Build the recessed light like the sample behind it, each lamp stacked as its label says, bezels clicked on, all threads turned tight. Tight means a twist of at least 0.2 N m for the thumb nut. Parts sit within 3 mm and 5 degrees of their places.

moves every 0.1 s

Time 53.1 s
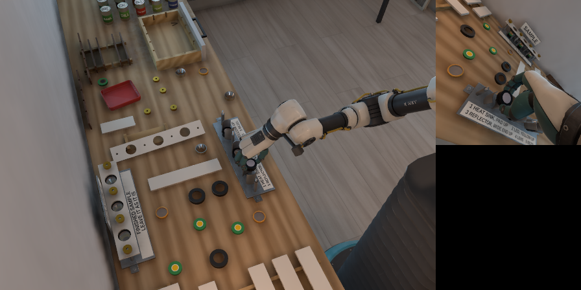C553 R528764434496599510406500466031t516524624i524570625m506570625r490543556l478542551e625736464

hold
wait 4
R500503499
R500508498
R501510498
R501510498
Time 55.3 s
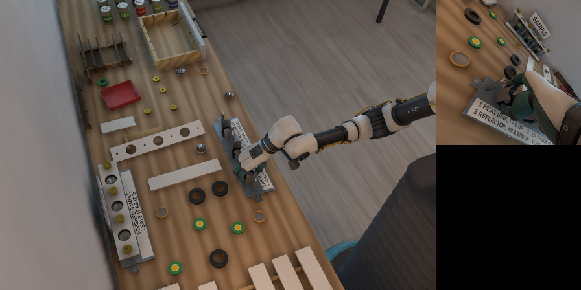C553 R528781434496599510406500466032t516523624i524570625m506570625r490543556l478542551e629741456

Rt500498500i500502500m500502500
Rt500496500i500504500m500504500
Rt500490500i500510500m500510500r500499502l500499501
Rt500486500i500513500m500514500r501497504l501498505
Rt499491500i500509500m500509500r500498508l500499504
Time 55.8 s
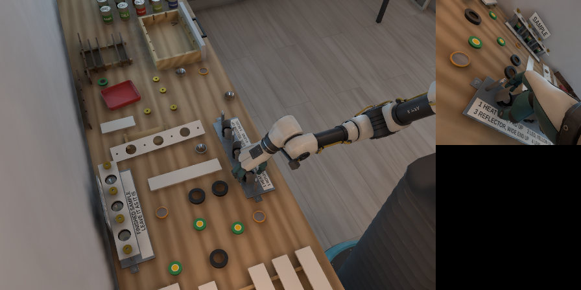C553 R528781434496599510406500466056t516511624i524582626m506583625r490540558l478540553e629741457

R500500499i500503500m500503500l501498504
Rt500501500r500499506l501499504
Rt500501500r500500507l501499504
R500496499r500500507
R500489499r500502507
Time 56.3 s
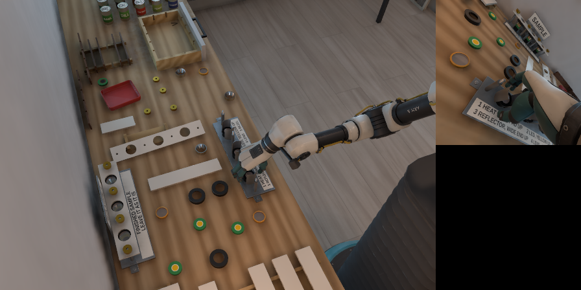C553 R528780434496599510406500466058t515510624i524583626m506583625r490539569l479539559e629741457

R500476498l500500501
R499461497r500500499
R498454489499500500500r500499497
R495456476r500499496
R491467460497500499500
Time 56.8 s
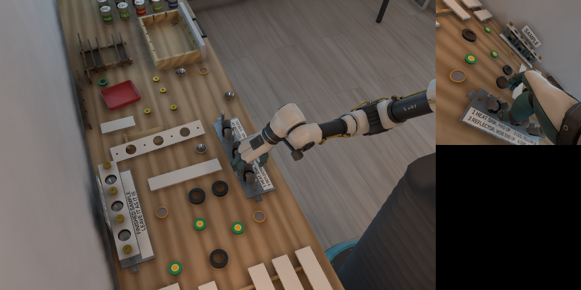C553 R527762428496600509406500466058t515510624i524583626m506583625r490540568l479539560e624739458

R488482449497500499500r500500498
R487494444496500499500
R487498443497500500500
R487502445497500500500
R488508447496500500500
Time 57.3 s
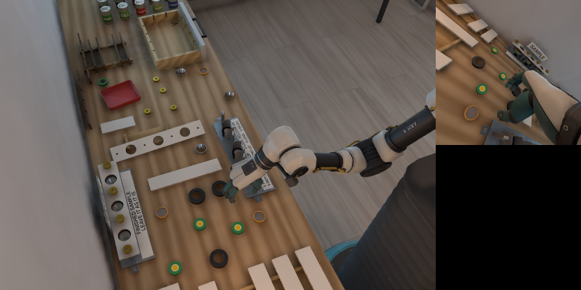C553 R520761401498600503406499466058t515510624i524583626m506583625r490540566l479539560e615744425

R490519454
R494529469498500500500
R497532483
R500525493
R501514498
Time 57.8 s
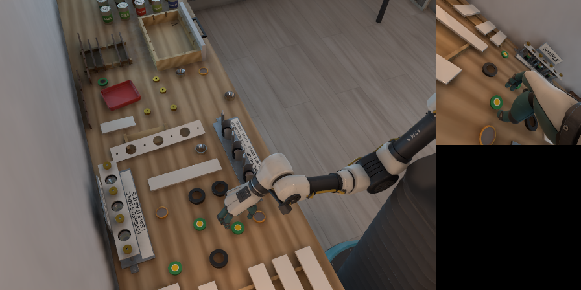C553 R517774389498600500406498466058t515510624i524583626m506583625r490540566l479539560e616744412

R501506500
R501502500
hold
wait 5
R502498500
hold
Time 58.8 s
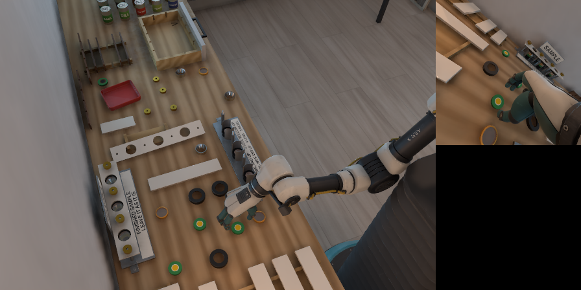C553 R517775389498600500406498466058t515510624i524583626m506583625r490540566l479539560e617745412

hold
hold
R502510499t500505500i500495500m500495500
R502521499
R502526499t500505500m500495500
R501519499t500504500i499498500
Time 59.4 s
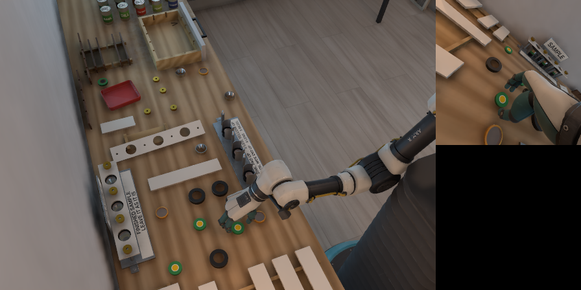C553 R518782389498600500406498466049t515515624i524579626m506579626r490540566l479539560e618745412

R501513499t501515498i499492499m500493498r500501498l500500498
R501508499t500505499i499496499m500497499r500501499l501500500
Rt500498500i500501500m500501500l500500501
Rt499494501r500500501l500500501
Rt499493501
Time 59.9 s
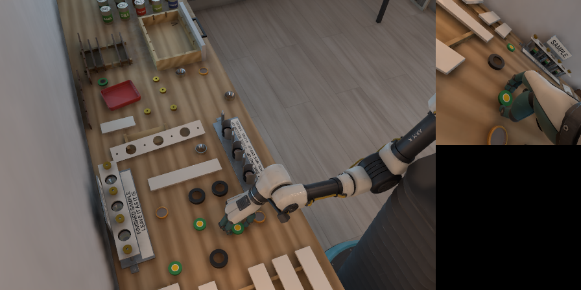C553 R518786389498600500406498466040t515521624i523577625m506577625r490541566l479539560e618745412

Rt499493501
Rt499492501
Rt500502501i500495500m500495500
hold
Rt500504500i500495500m500495500
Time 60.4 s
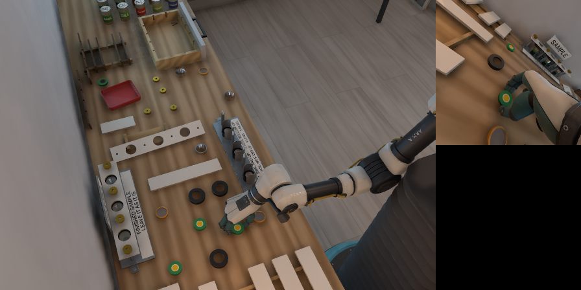C553 R518785389498600500406498466037t515521625i523573625m506573625r490540566l479539560e618745412

Rt500505500i500495500m500495500
Rt500501500i500495500m500495500
Rt500503500i500498500m500499500
Rt500511498i500496499m500497499r500500498l500500498
Rt501519495i499493498m500494497r500500497l501500497
R502499500t501522495i499491498m500492497
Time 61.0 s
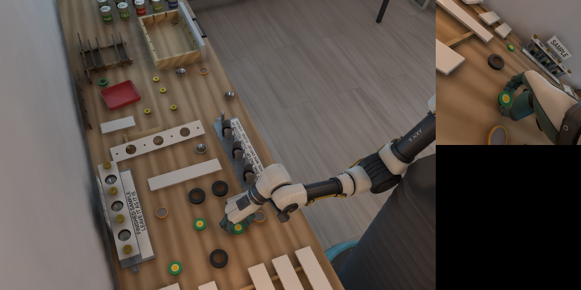C553 R518786389498600500406498466033t515522624i524570625m506570625r490540564l479539558e618745412

R501491499t502522494i499490497m499491497r500500497l501501497
R500477499t502520495r500500497
R500460499l500500498
R502450503m500490497r500500497l500500498
R504446511
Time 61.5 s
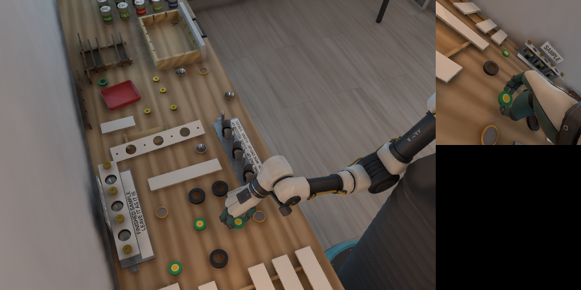C553 R517776389498600500406498466032t515523624i524570625m506570625r490540561l479540555e617745412

R507454524t502520495r500501497l500501498
R510469540
R513485551
R514494556r499501498l500501498
R515497556
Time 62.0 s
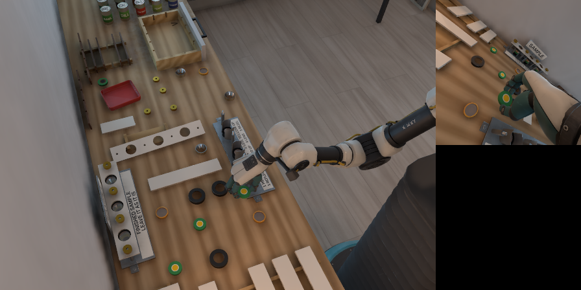C553 R522760409498600500406498466032t515523624i524570625m506570625r490541557l479541552e617744435

R515499555
R514502551
R511509544
R508513531
R504515516
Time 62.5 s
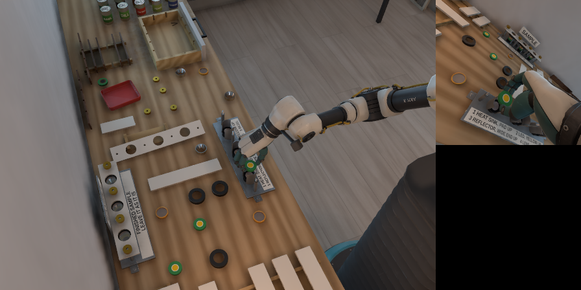C553 R528763433498600500406498466032t515523624i524570625m506570625r490542556l478541551e625732468

R502511504
R501506499
R500501499500500500500
R500499500
hold
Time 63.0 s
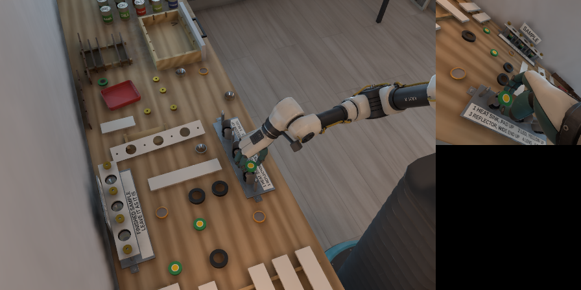C553 R528767434498600499406498466032t515523624i524570625m506570625r490542556l478541551e626732469

hold
hold
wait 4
R500499498
hold
hold
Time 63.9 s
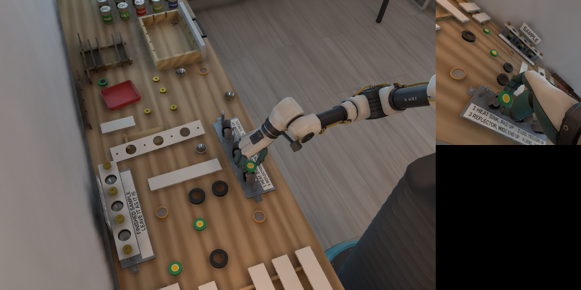C553 R528767434498600499406498466032t515523624i524570625m506570625r490542556l478541551e626732469

hold
R500502499
R500506499
R500508498
R500509498
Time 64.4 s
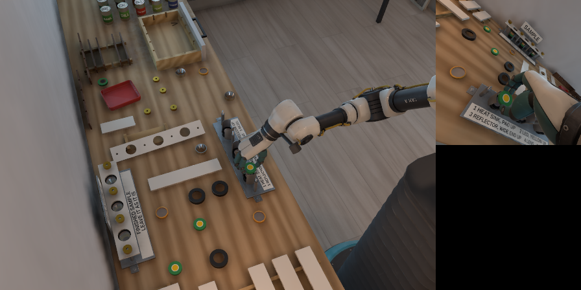C553 R528770434498600499406498466032t515523624i524570625m506570625r490542556l478541551e627734468

R500511498
R500513499
R501515499
R500515499
R500513499
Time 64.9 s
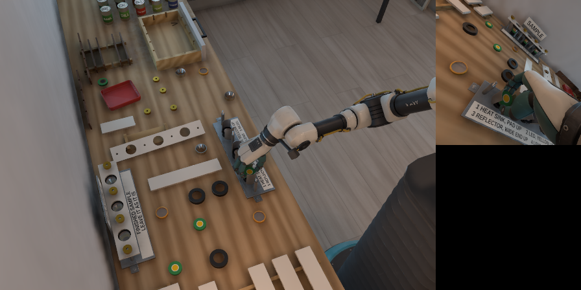C553 R528777434498600499406498466032t515523624i524570625m506570625r490542556l478541551e628736464

R501509499
R501504499
hold
hold
Rt502516496i498493499m500493498r500501500
Rt501505499i499498500m500498500
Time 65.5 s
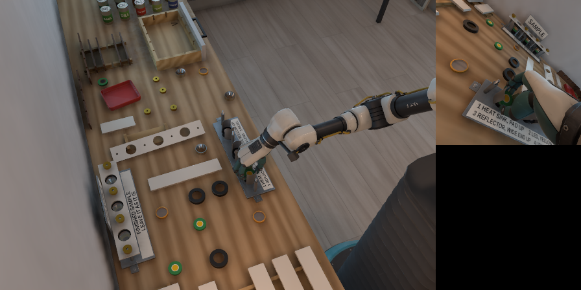C553 R528779434498600499406498466032t515523624i524570625m506570625r490542556l478541551e629737463

Rt500499500i500501500m500501500r500499500
Rt500497500i501503500m500503500r500499500
Rt500495500i501505500m500505500
Rt500487500i500513500m500513500r500500503l500500503
R500499499t500490500i500510500m500511500r500499504l500499503
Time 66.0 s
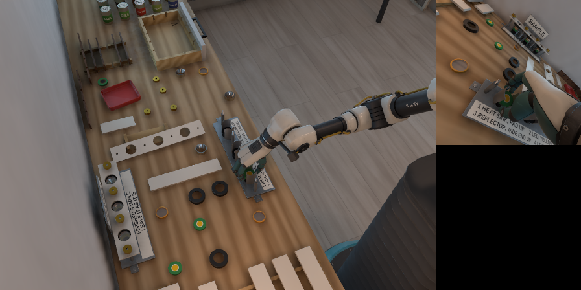C553 R528779434498600499406498466045t515516624i524577625m506577625r490541557l478541551e629737463

Rm500507500r500499507l501498506
Rt500499500l500499504
Rr500499503l500500503
R500497499r500500502l500500502
R501491499r500500502
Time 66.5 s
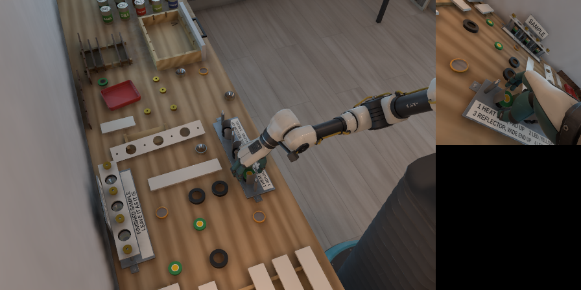C553 R528779434498600499406498466058t515510624i524583625m506584625r490540564l478540557e629738463

R500482499
R499468497i499500500r500500502l501500501
R495459494
R485460483
R475468473l500500501
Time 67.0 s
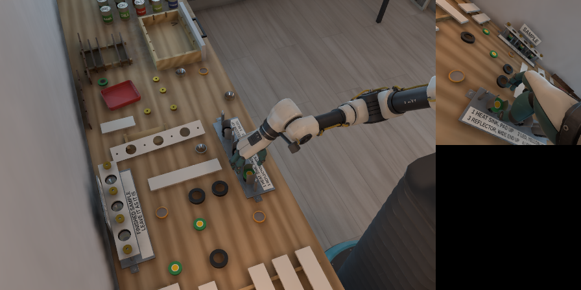C553 R526765431498600500406498466058t515510624i523583625m506584625r490540566l479540559e623734464

R466480463
R462491459
R461498457
R462499458
R463498459
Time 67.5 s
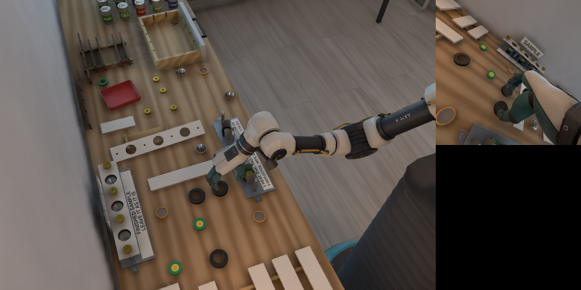C553 R507760412499600499406499466058t515510624i523583625m506584625r490540566l479539560e605738433

R463499459
R464505461500500501500
R467514464
R475525472
R485532483
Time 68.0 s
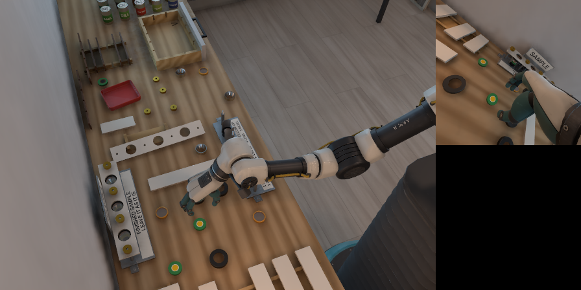C553 R490766393499600499406499465058t515510624i523583625m506584625r490540566l479539560e591727412

R495529494
R499520499
R501510501
R501505500
hold
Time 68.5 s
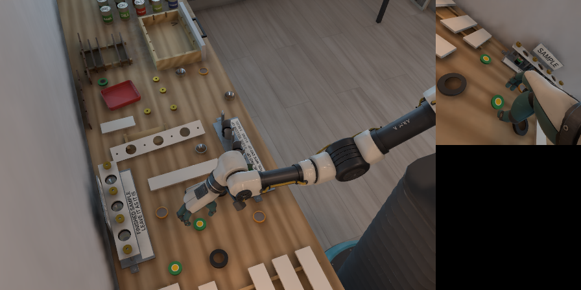C553 R488775392498600499406498465058t515510624i523583625m506584625r490540566l479539560e590725410

hold
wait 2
R502498500
R502504500t500505500i500495500m500495500
R502515500
R503523500t500505500i500495500m500495500
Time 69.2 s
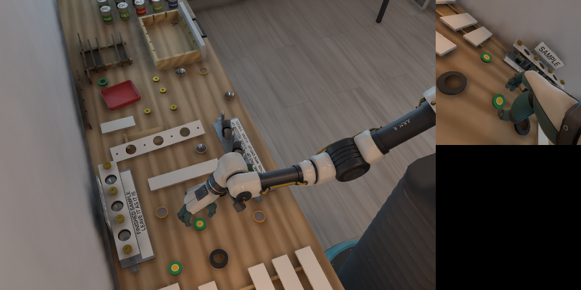C553 R488778392498600499406498466051t515513624i523580625m506580625r490540566l479539560e590725410

R502522499t500502500i500499500m500499500
R502516499t500509499i500496500m500496499r500500498l500500498
R501510499t500503500i500498500m500498500r500500499l500499500
R502505500t501510499i500494500m500494499r500501498l500500498
Rt500497500i500501500m500501500r500500501l500500501
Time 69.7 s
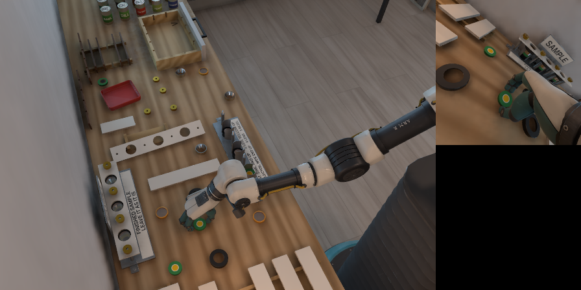C553 R488786392498600499406498466041t515519624i523575625m506576625r490540565l478539559e589724409

R502503500
Rt500495501m500503501
hold
Rt500503500i500495500m500496500
Rt500505500i500495500m500495500
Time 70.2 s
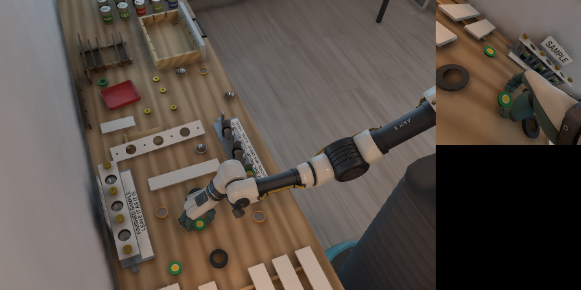C553 R488786392498600499406498466043t515518624i523576625m506577625r490540566l478539560e589724409

Ri500495500m500495500
Ri500495500m500495500
Rt500504500i500495500m500495500
Rt499500500i501500500m500495500
Rt500504500i500499500m500499500
Rt500512498i499495499m500497498r500501498l501500498
